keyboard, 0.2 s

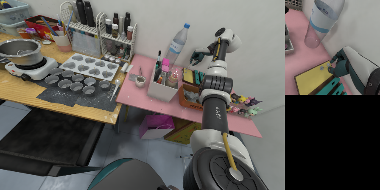R 448 327 610, 0 100 0, -36 0 93, 5, tips 15 32 124, 16 61 126, 6 43 75, -10 40 66, -21 39 59. Base. Head -38 36. Camera 430, 17 78 61, 98 -21 0

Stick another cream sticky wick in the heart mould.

> a2 f14 s3
